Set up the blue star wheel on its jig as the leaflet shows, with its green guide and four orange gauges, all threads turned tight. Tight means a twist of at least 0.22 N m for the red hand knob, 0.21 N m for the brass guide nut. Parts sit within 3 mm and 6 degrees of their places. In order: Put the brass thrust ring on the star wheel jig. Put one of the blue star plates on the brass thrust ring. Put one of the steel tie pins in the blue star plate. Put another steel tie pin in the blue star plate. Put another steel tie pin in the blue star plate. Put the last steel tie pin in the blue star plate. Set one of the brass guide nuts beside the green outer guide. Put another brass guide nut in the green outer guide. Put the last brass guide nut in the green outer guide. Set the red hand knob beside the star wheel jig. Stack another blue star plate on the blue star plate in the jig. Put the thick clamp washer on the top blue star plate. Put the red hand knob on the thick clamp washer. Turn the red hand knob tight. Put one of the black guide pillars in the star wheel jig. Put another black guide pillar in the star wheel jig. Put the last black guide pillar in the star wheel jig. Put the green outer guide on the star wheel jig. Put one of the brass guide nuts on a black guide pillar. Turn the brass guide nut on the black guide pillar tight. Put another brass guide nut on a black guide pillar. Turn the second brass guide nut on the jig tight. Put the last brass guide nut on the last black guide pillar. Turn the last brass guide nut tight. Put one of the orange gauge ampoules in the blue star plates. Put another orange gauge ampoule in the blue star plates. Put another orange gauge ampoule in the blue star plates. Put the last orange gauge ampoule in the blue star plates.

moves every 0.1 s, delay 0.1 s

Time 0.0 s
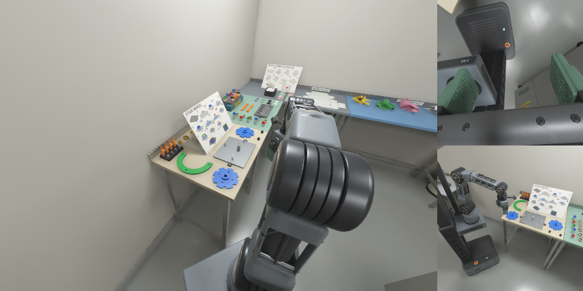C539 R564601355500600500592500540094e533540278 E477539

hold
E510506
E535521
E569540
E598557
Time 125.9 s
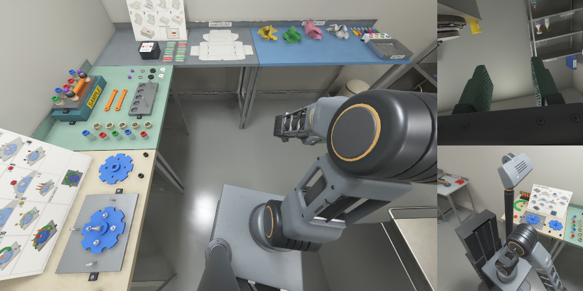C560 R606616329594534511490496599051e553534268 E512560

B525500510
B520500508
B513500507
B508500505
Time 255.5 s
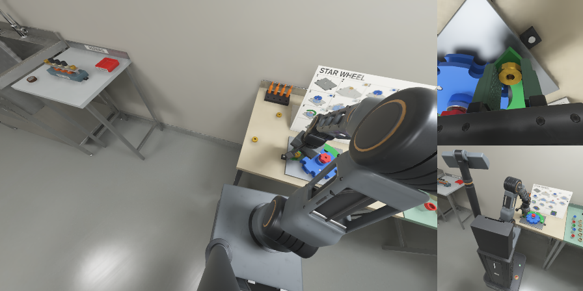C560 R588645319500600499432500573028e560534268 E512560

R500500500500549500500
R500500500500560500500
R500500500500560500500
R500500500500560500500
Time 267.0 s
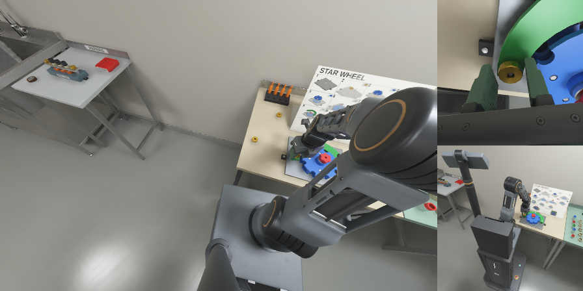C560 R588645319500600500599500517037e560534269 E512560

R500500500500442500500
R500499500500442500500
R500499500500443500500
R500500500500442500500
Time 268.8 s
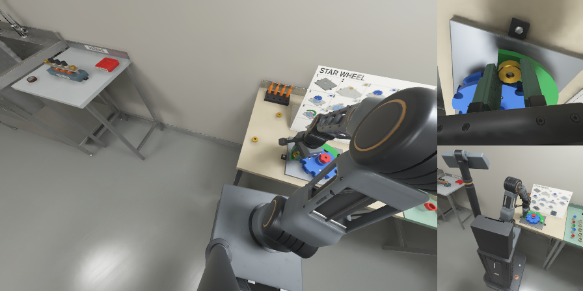C560 R588645319500600499494501600027e560534268 E512560

R500500500500556500500
R500500500500556500500
R500500500500557500500
R500500500500557500500
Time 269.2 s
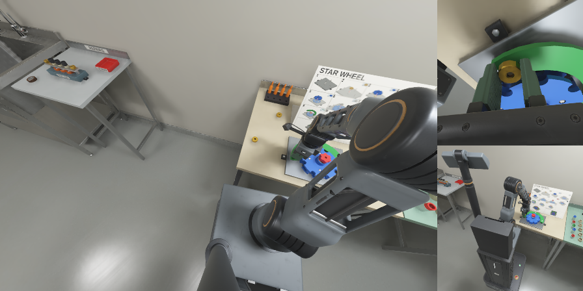C560 R588645319500600499576501565027e560534268 E512560

R500500500500556500500
R500500500500556500500
R500500500500556500500
R500500500500556500500
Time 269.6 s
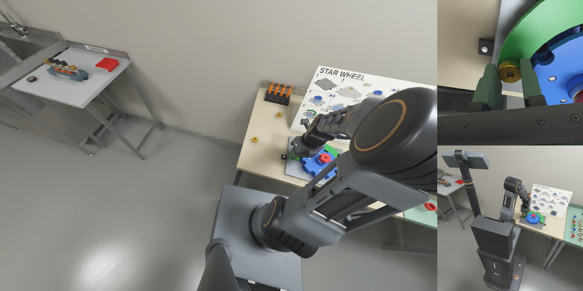C560 R588645319499600500600501500027e560534268 E512560

R500500500500557500500
R500500500500556500500
R500500500500556500500
R500500500500555500500
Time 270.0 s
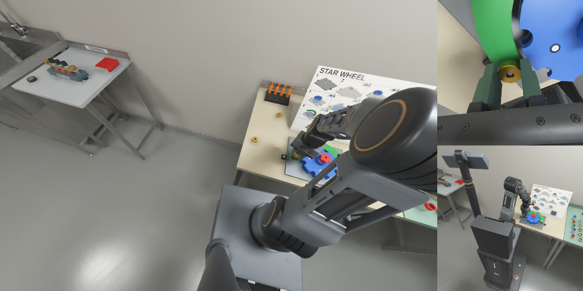C560 R588645319500600500560500420027e560534268 E512560

R500500500500556500500
R500500500500556500500
R500500500500557500500
R500500500500557500500
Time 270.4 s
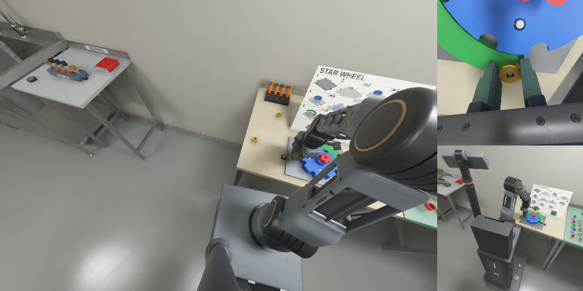C560 R588645319500600500492500400027e560534268 E512560

R500500500500556500500
R500500500500552500500
R500500500500535500500
hold
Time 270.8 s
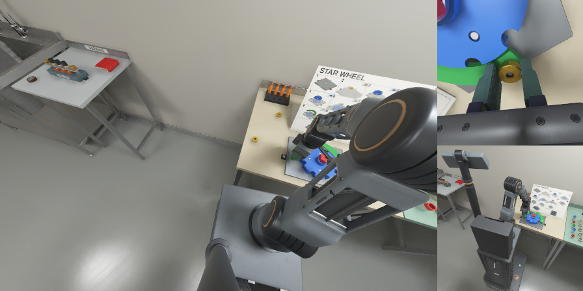C560 R588645320500600500424500435029e560534268 E512560

R500500500500504500500
hold
hold
R500500500500501500510
hold
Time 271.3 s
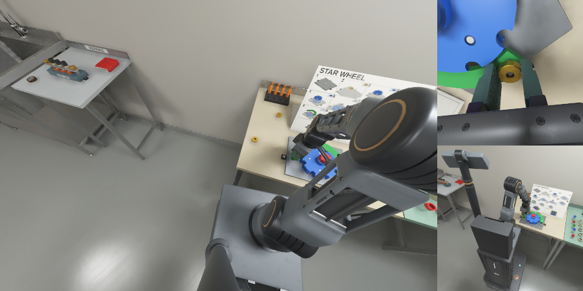C560 R588645320500600500423500437028e560534269 E512560

hold
hold
hold
hold
R500495500500500500507
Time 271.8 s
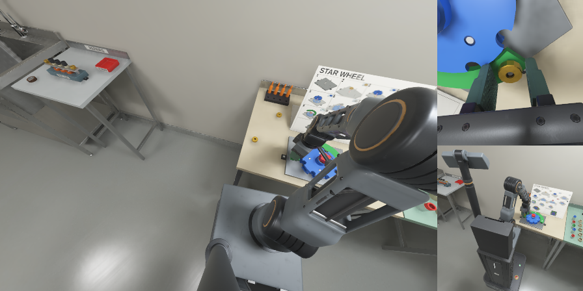C560 R588645320500600500422500437038e560534269 E512560

R498489501500498500500
R490488507500489500500
R480492513500478500500
R472498519500469500500
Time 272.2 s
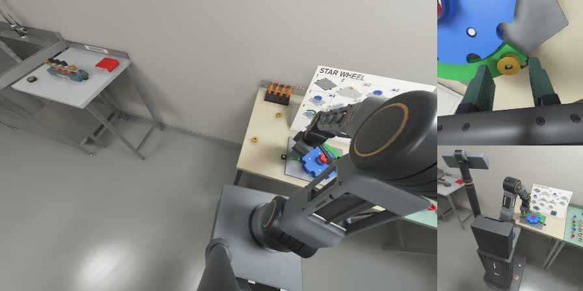C560 R585641321500600500429500429045e558533267 E512560

R468501521500464500500
R467504521500463501500
R466505522500463501500
R467506522500463500500
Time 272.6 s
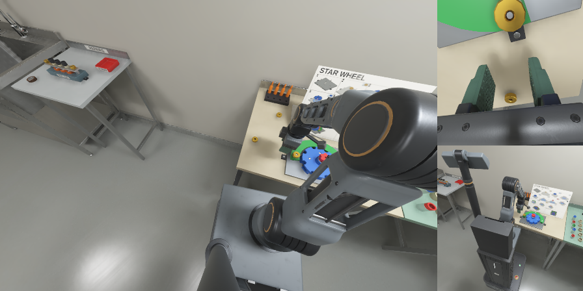C560 R572642330500600499474499404045e555534272 E512560

R467507522500463500500
R467509521500463501500
R468510521500464501500
R470511520501467501500
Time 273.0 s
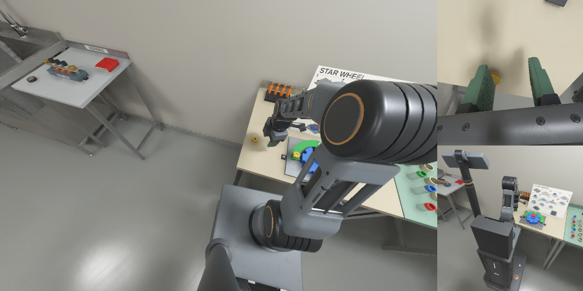C560 R560645338500600499521499402045e553536278 E512560

R474511517501472500500
R482510512500480500500
R490508507500489500500
R497505503500496501500
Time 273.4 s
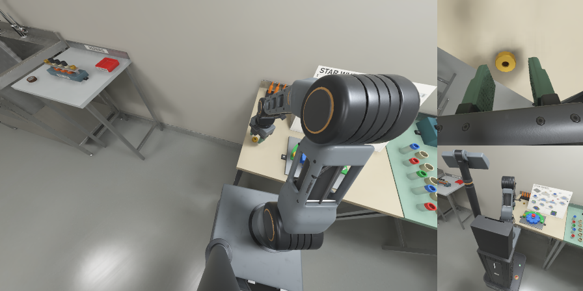C560 R548650345500600499560499420045e550540286 E512560

hold
hold
hold
R501505500
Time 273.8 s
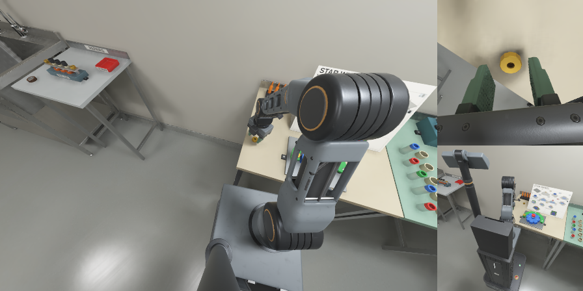C560 R548650346500600499562500421045e550540287 E512560

R501511500500499500500
R501514500
R500512499
R500507499
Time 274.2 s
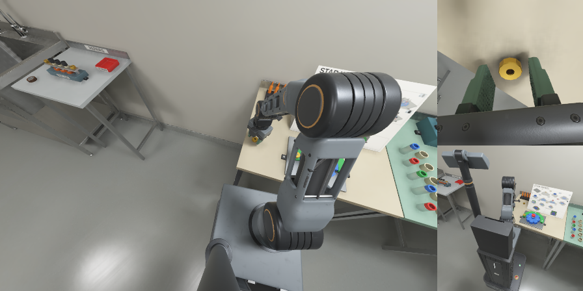C560 R548654346500600499563500422045e550541290 E512560

R500502500
hold
R500500500500500500460
R500500500500500500460
R500500500500500500460
hold
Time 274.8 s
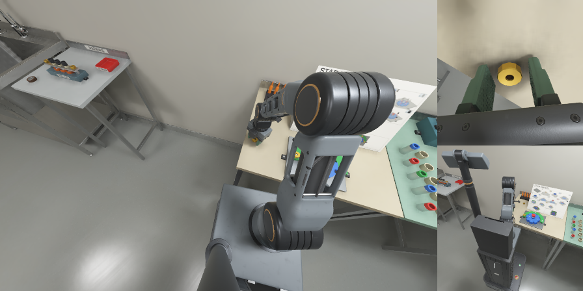C560 R548656346500600499563500422045e550542291 E512560

hold
R500500500500500500461
hold
hold
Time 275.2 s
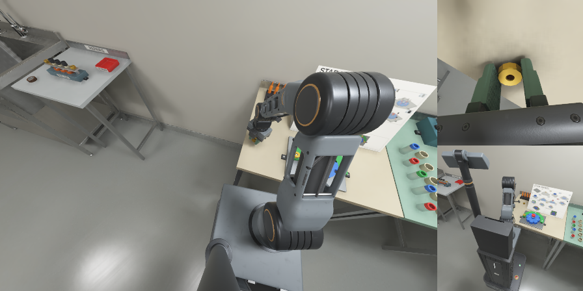C560 R548656346500600499563500422029e550542291 E512560

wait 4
R503495500500499500500
R509490499500496500500
R523486497500489500500
R537485494500483500500
R548484493500478500500
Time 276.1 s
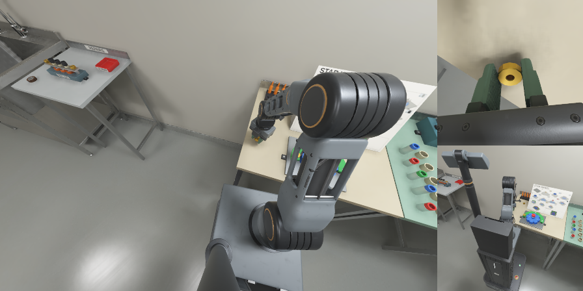C560 R555652345500600499571500429029e553540286 E512560

R553485491500475499500
R555486492500473499500
R557487491500472499500
R557489492500473499500
